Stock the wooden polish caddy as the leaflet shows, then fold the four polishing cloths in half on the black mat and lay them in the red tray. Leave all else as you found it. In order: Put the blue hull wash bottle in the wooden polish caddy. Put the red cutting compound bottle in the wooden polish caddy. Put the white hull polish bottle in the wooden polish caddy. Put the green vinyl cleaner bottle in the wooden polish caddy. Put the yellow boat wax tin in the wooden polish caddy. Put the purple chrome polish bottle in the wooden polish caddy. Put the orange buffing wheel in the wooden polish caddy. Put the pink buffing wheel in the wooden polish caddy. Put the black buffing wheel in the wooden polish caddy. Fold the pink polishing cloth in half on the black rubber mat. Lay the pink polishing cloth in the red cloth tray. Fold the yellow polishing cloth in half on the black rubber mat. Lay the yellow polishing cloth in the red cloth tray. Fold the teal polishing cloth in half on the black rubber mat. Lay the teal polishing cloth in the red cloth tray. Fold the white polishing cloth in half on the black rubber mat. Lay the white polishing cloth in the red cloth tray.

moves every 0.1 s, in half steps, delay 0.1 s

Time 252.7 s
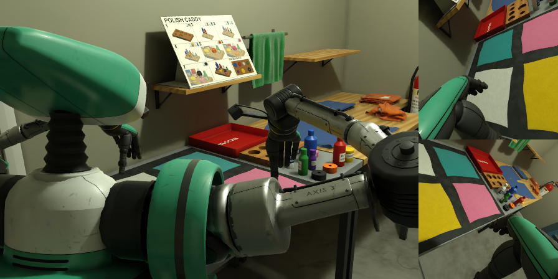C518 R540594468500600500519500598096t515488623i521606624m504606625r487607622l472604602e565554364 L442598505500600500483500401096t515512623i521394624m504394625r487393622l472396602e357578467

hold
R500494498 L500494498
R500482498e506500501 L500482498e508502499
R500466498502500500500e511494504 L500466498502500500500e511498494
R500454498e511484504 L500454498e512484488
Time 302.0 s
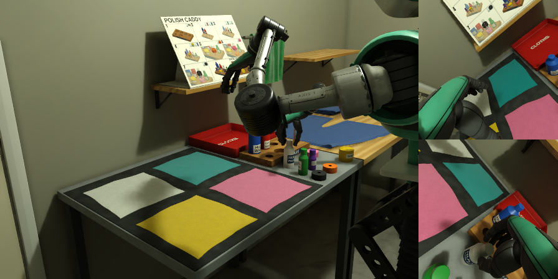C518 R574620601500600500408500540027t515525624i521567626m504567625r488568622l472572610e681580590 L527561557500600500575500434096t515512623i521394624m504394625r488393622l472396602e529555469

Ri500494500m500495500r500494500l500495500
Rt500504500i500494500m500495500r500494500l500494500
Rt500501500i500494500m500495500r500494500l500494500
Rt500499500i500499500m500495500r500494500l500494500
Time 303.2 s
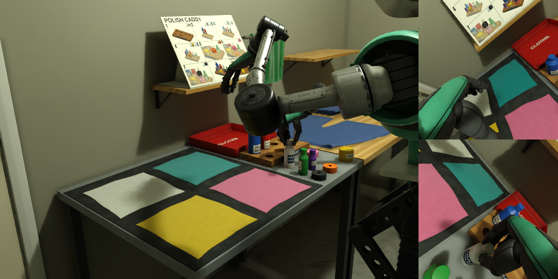C518 R574620601500600500408500540015t515530624i521560626m503560625r488554622l473556610e681580590 L527561557500600500575500434096t515512623i521394624m504394625r487393622l472396602e529555469

hold
R500496500t501514496i500491497m501496498
R500490500i500490497
R498478499t501515496
R501470498i499490497m500495498
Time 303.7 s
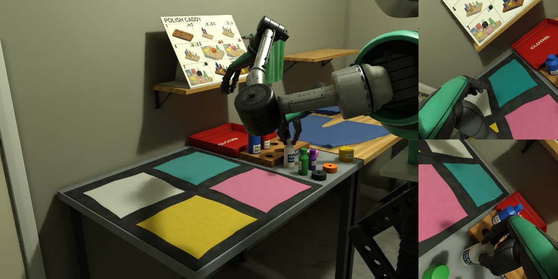C518 R574618601500600500408500540015t515530624i522560626m504561625r488554622l473556610e681580590 L527561557500600500575500434096t515512623i521394624m504394625r487393622l472396602e529555469

R501462498
R500456500t502516495i498489496m500494497
R500456507
R502462513500498500500i499489496
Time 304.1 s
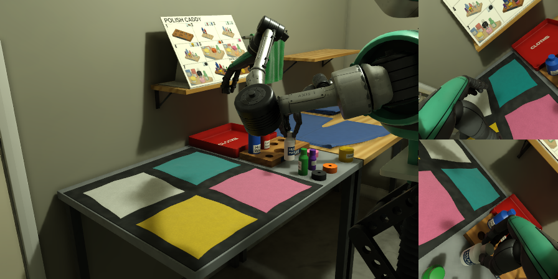C518 R574609601500600500408500540015t515530624i521560626m504561625r488554622l473556610e680578592 L527561557500600500575500434096t515512623i521394624m504394625r488393622l472396602e529555469

R502470527
R501478540500496500500
R502488555500494500500
R504494563
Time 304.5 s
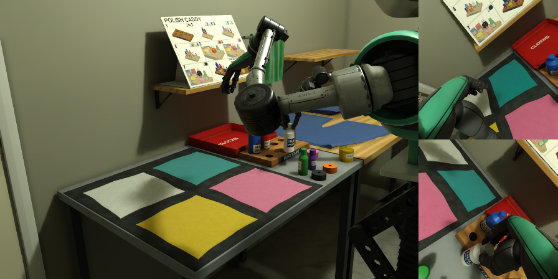C518 R574605609500600500407500537015t515530624i521560626m504561625r488554622l473556610e679575594 L527561557500600500575500434096t515512623i521394624m504394625r487393622l472396602e529555469

R506498569499496502500
R505496570501494503500
R505498570502494501500
R500498570500496500500
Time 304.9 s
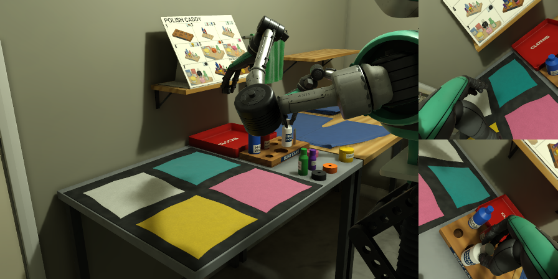C518 R575605622500600500406500534015t515530624i521560626m504561625r488554622l473556610e679573595 L527561557500600500575500434096t515512623i521394624m504394625r488393622l472396602e529555469

R495498567500496500500
R491498562500496500500
R483500560
R476502556
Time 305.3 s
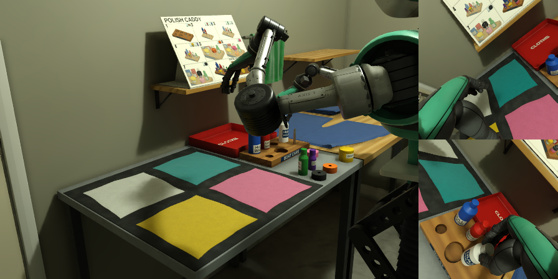C518 R574605637500600499405500531015t515530624i521560626m504561625r488554622l473556610e674571596 L527561557500600500575500434096t515512623i521394624m504394625r487393622l472396602e529555469

R472502551502500501500
R472504546
R476508537
R483510525
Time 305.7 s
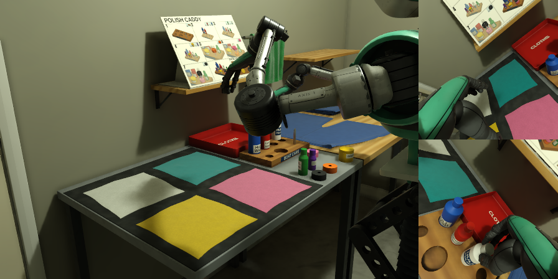C518 R568606648500600499405500531015t515530624i521560626m504561625r488554622l473556610e660569597 L527561557500600500575500434096t515512623i521394624m504394625r488393622l472396602e529555469

R489514514
R496516507
R499516502
R500514500
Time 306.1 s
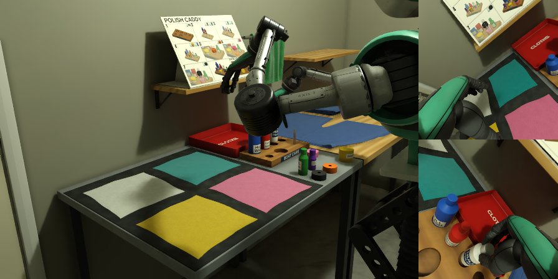C518 R566610650500600500405500531015t515530624i521560626m504561625r488554622l473556610e657569596 L527561557500600500575500434096t515512623i521394624m504394625r487393622l472396602e529555469

R500510500
R501506498
hold
hold
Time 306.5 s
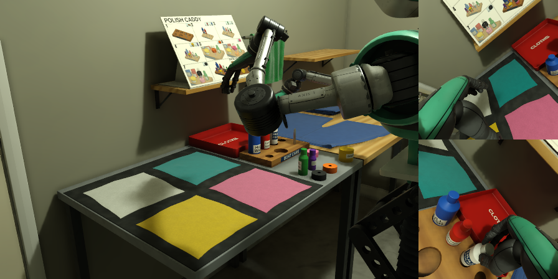C518 R566612650500600500405500531015t515530624i521560626m504561625r488554622l473556610e658569596 L527561557500600500575500434096t515512623i521394624m504394625r488393622l472396602e529555469

hold
R500500500
hold
R501500498
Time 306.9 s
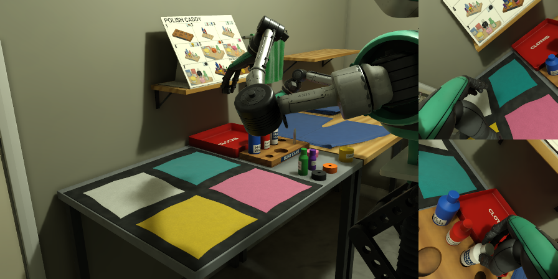C518 R566612650500600500405500531015t515530624i521560626m504561625r488554622l473556610e657570596 L527561557500600500575500434096t515512623i521394624m504394625r488393622l472396602e529555469

R503502499
R502504501
R500506500
R500508500
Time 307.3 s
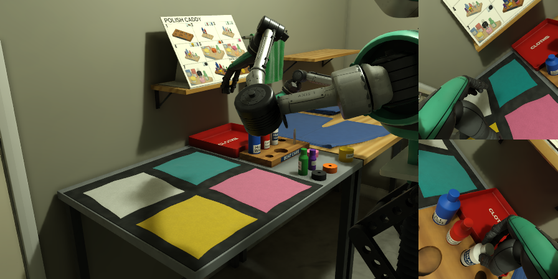C518 R566613650500600500405500531015t515530624i521560626m504561625r488554622l473556610e658570596 L527561557500600500575500434096t515512623i521394624m504394625r488393622l472396602e529555469

R501508498
R501506498
R500506500
Rt500516495m501495498
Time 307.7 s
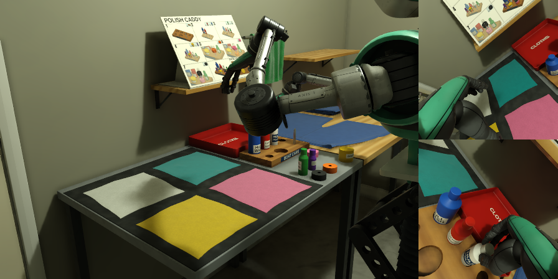C518 R566614650500600500405500531015t515530624i521560626m504561625r488554622l473556610e658570595 L527561557500600500575500434096t515512623i521394624m504394625r487393622l472396602e529555469

hold
hold
R501500498
R501504498
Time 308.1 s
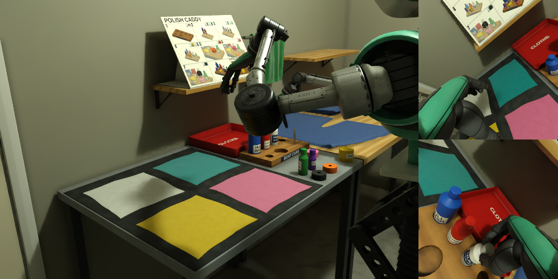C518 R566615650500600500405500531015t514530624i521560626m504561625r488554622l473556610e657571595 L527561557500600500575500434096t515512623i521394624m504394625r487393622l472396602e529555469

R501506498
R501506498
Rt502516495m500494498
R500500500
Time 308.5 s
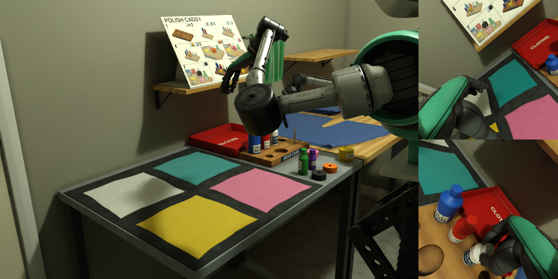C518 R567617650500600500405500531015t514530624i521560626m504561625r488554622l473556610e658571595 L527561557500600500575500434096t515512623i521394624m504394625r488393622l472396602e529555469

hold
hold
Rt502512496i499492497m501495498
Rt501504499i500497499m500498499
Rt500499500i500501500m500501500r500501500l500501500
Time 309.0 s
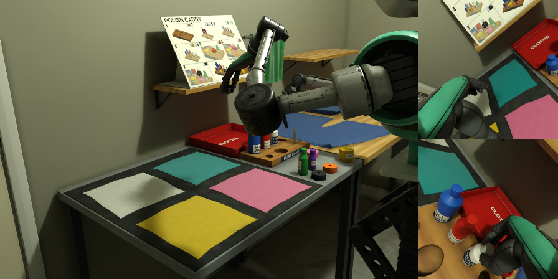C518 R566617650500600500405500531015t515530624i521560626m504561626r488554622l473556610e657571595 L527561557500600500575500434096t515512623i521394624m504394625r487393622l472396602e529555469

Ri500501500m500502500r500502500l500502500
Rt500499500i500502500m500502500r500503500l500503500
Rt500498500i500502500m500502500r500503500l500503500
Rt500495500i500507500m500505500r500507500l500507500
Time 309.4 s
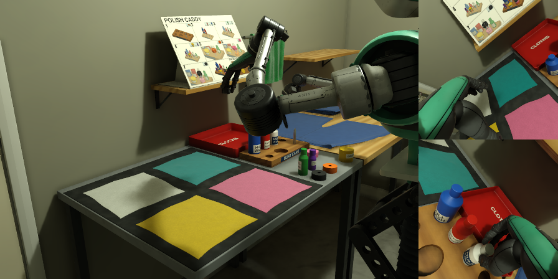C518 R566616650500600500405500531019t515528624i521562626m504563626r488555622l473558610e657571595 L527561557500600500575500434096t515512623i521394624m504394625r487393622l472396602e529555469

Rt500491500i500511500m500510500r500516500l500514500
Rt500493500l500511500
Rt500497500m500505500r500511500l500509500
Rl500505499
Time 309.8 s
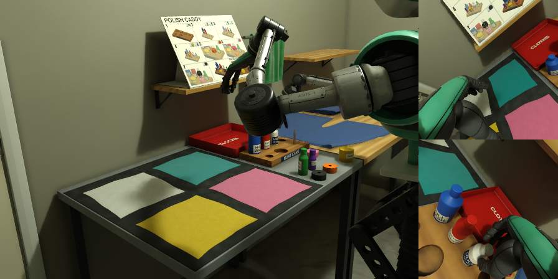C518 R566616650500600500405500531037t514520624i522573626m504573626r488571622l473571610e657571595 L527561557500600500575500434096t515512623i521394624m504394625r488393622l472396602e529555469

hold
hold
Rl500501500
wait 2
R500496500
R500488500
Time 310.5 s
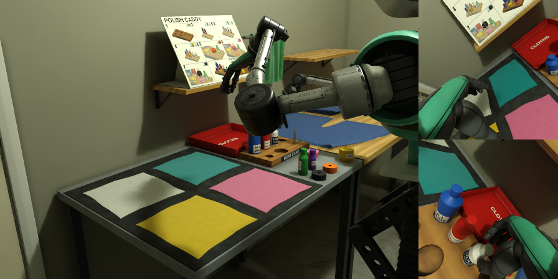C518 R566616650500600500405500531038t514521624i522573626m504573626r488574622l472576609e657571595 L527561557500600500575500434096t515512623i521394624m504394625r488393622l472396602e529555469

R500478500
R503470499
R503462499
R502458497
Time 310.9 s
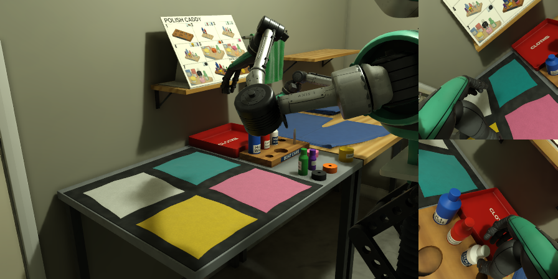C518 R567611650500600500405500531038t514521624i522573626m504573626r488574622l472576609e658569596 L527561557500600500575500434096t515512623i521394624m504394625r487393622l472396602e529555469

R503462488500504500500
R504470477500512500500e526496506
R509480461500520500500
R514490445500524500500t501499500m500501500l500501500
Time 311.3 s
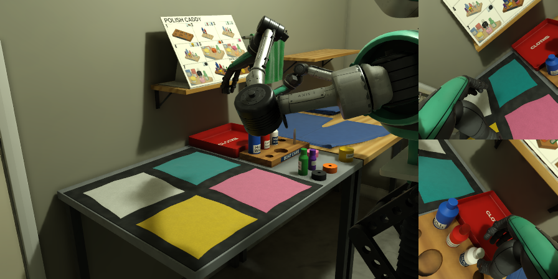C518 R567604647500600500407499537038t514521624i522573626m504573626r488574622l472576609e663569597 L527561557500600500575500434096t515512623i521394624m504394625r488393622l472396602e529555469

R517498436498528499500
R518500431498532499500i499501500r500501500
R516500430498534499500t500499500
R517502429498534499500
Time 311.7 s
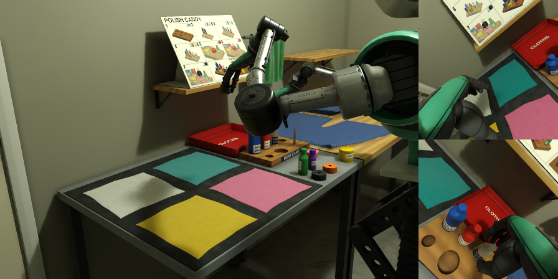C518 R571603633500600501417499556039t515520624i521574626m504574626r488574622l472576609e672572596 L527561557500600500575500434096t515512623i521394624m504394625r488393622l472396602e529555469

R517502429500534500500
R519502430500534500500t500499500m500501500r500501500l500501500
R519502430498534499500
R517502429498534499500i500501500l500501500
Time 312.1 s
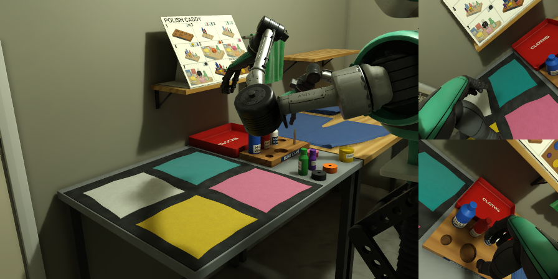C518 R575604618499600501434499575040t515519624i521574626m504575626r488575622l472577609e675576594 L527561557500600500575500434096t515512623i521394624m504394625r487393622l472396602e529555469

R516502430498534499500
R516502430498534499500t500499500l500501500
R517502429498534499500
R517502429499534497500i500501499m500501499r500501500
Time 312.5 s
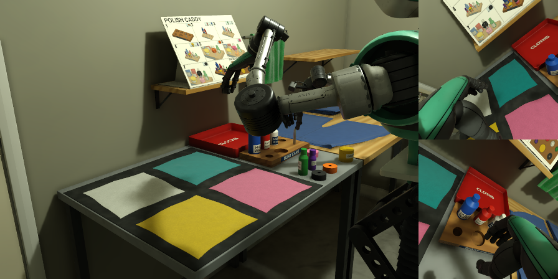C518 R578604605499600501452499588041t515519624i521575626m504575626r488575622l472578609e672580591 L527561557500600500575500434096t515512623i521394624m504394625r488393622l472396602e529555469

R516504430499534497500e465522481
R515504432498532499500m500501500e464514486
R511508439498526499500e469476517
R508514451497522498500l500501500e472432546
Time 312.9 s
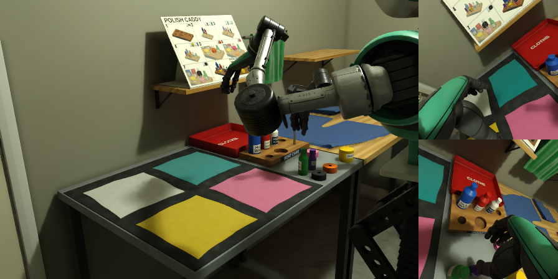C518 R582605590499600501476499597043t515518624i521576625m504576625r488576622l472578609e666584587 L527561557500600500575500434096t515512623i521394624m504394625r488393622l472396602e529555469

R509522473498516496500e483444536
R507528488499510497500e494482510
R503530495
R501526498
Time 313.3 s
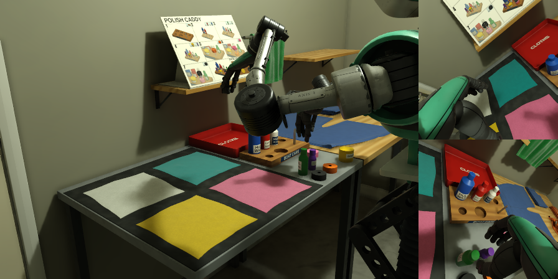C518 R583610583500600501488499599043t515518624i521576625m504576625r488576622l472579609e663576593 L527561557500600500575500434096t515512623i521394624m504394625r487393622l472396602e529555469

R500518500
R500512500
hold
hold
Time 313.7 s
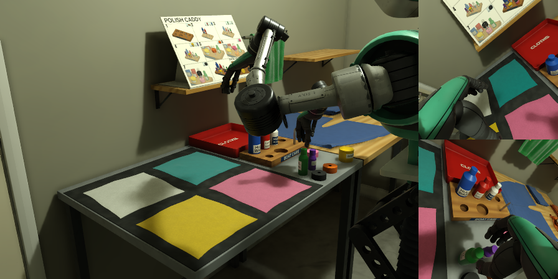C518 R583614582500600500488500599043t515518624i521576625m504576625r488576622l472579609e664577593 L527561557500600500575500434096t515512623i521394624m504394625r488393622l472396602e529555469

hold
R500504500m500499500l500499500
R500512500t500501500i500498501m500498500r500498500l500498500
R498520499t500504500i500499501
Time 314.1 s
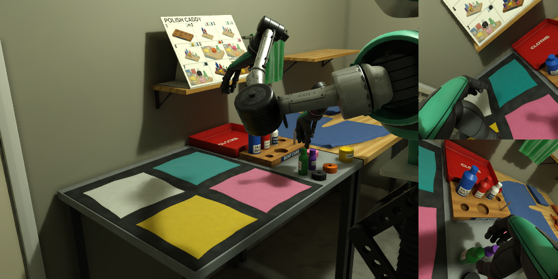C518 R583615582500600500488500599042t515518624i521576625m504575625r488576622l472578609e664577592 L527561557500600500575500434096t515512623i521394624m504394625r488393622l472396602e529555469

R498524499t500502500m500498500r500497500l500497500
R498526499t500502500i500498500
R499526497t500506499i500495499m500497499
R498522499t500501500i500497500m500499500
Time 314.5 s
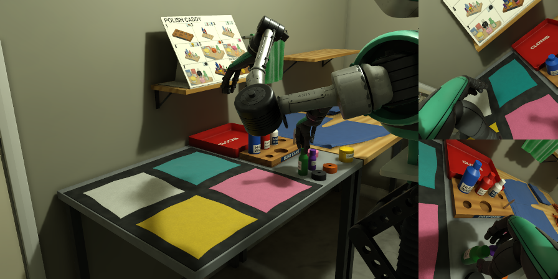C518 R583620582500600500488500599036t515522624i521573626m504573625r488573622l472575609e664579591 L527561557500600500575500434096t515512623i521394624m504394625r488393622l472396602e529555469

R498514499t500505499i500496499m500498499
R500508500498500499500t500498500i500501500m500500501
hold
R500500500500500500500
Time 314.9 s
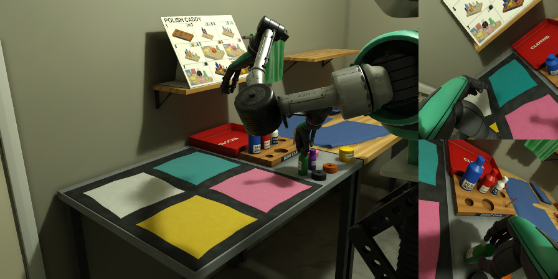C518 R583623582500600500488501599035t515522624i521572625m504572626r488573622l472575609e664580591 L527561557500600500575500434096t515512623i521394624m504394625r487393622l472396602e529555469

hold
Rt500501500i500498500m500496499r500496500l500497500
Rt500504500i500495500m500494499r500494500l500495500
Rr500494500l500495500
Ri500495500m500495500r500494500l500495500
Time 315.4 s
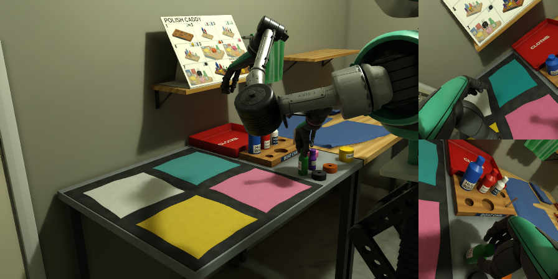C518 R583623582500600500488500599028t515525624i521568625m504567625r488568622l472571609e664580591 L527561557500600500575500434096t515512623i521394624m504394625r488393622l472396602e529555469

Rt500503500i500495500m500496500r500494500l500495500
Ri500495500m500496500r500494500l500495500
Rt500503500i500495500m500495500r500494500l501495500
Rt500503500i500495500m500496500r500494500l501495500
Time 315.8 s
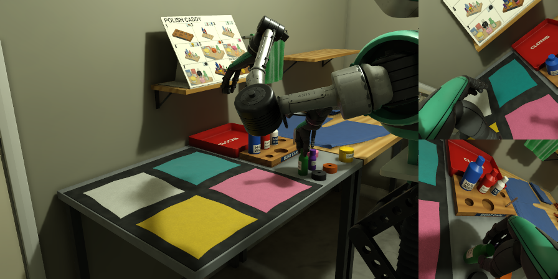C518 R583623582500600500488500599020t515527624i521562625m504562625r488561622l472565609e664580591 L527561557500600500575500434096t515512623i521394624m504394625r488393622l472396602e529555469

Rt500503500i500495500m500495500r500494500l500495500
Rt500499500i500495500m500501500r500494499l500495500
Rt500504499i500498499m500499499r500498499l500495500
Rt501511497i500496498m500498499
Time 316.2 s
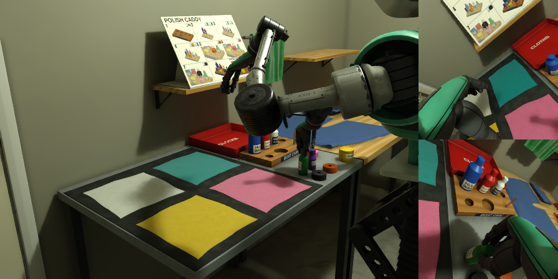C518 R583623582500600500488500599018t515527624i521559626m504561625r488554622l472559609e664580591 L527561557500600500575500434096t515512623i521394624m504394625r488393622l472396602e529555469

Rt501514497i500496498m500496499r500501500
Rt501510498m500497499
Rt500510498i500494498
Rm501496498
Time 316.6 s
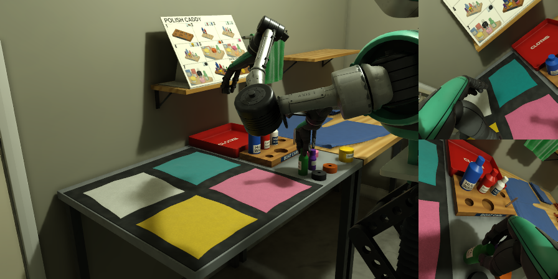C518 R583623582500600500488500599016t516530624i521560625m503561625r488555621l473557609e664580591 L527561557500600500575500434096t515512623i521394624m504394625r488393622l472396602e529555469

Rt500511497i500493498m501495498r500499500l500499500
hold
hold
R500494500
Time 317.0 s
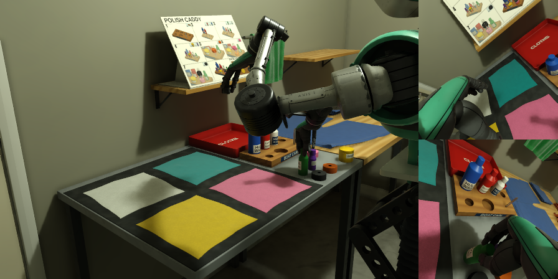C518 R583623582500600500488500599015t515530624i522559625m504561625r488554621l472556609e664580591 L527561557500600500575500434096t515512623i521394624m504394625r487393622l472396602e529555469

R500486500
R500474500
R500462500
R500452500e489484510
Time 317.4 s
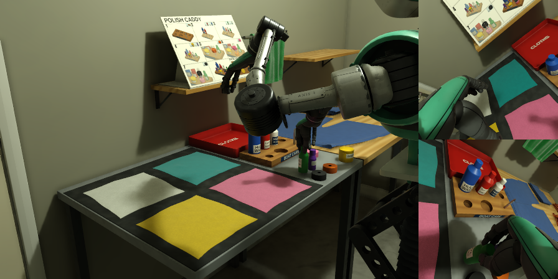C518 R583618582500600500488500599015t515530624i522559625m504561625r488554621l472556609e664579591 L527561557500600500575500434096t515512623i521394624m504394625r487393622l472396602e529555469

R501448498t501513497i499492498m500494498e488480512
R500446500t502515496i499492497m500493498e487470518
R500446504500498500500t502516495i499491496m500493497e489452526
R499452513500494500500e499454525
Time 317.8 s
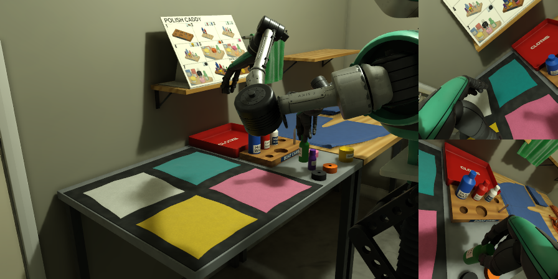C518 R583607583500600500487500599014t516530624i522559625m503560626r488554621l472556609e661572595 L527561557500600500575500434096t515512623i521394624m504394625r487393622l472396602e529555469

R498458522500486500500t501516495i499491497m501493497e512466519
R498468534500480500500e527472516
R498474546500474500500
R498480555500468500500
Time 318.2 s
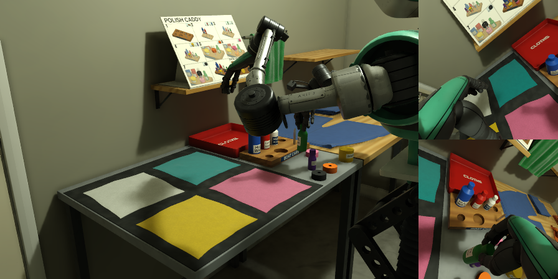C518 R582599590500600500474500596014t516531624i521559625m504561626r488554621l472556609e666565599 L527561557500600500575500434096t515512623i521394624m504394625r488393622l472396602e529555469

R496482558500466500500
R496482558500466500500
R497482559500466500500
R497484559499466502500
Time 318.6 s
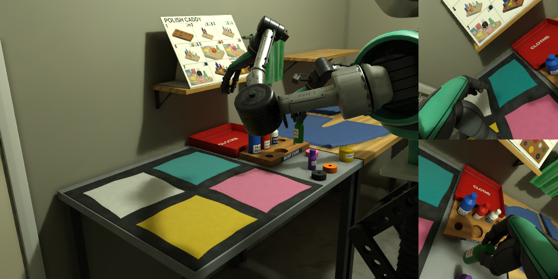C518 R582596600501600500453501588014t516531624i521559625m504561626r488554621l472556609e674561601 L527561557500600500575500434096t515512623i521394624m504394625r487393622l472396602e529555469

R497482559501468503500
R497482559502468501500
R496482558500466500500
R496482558499466502500
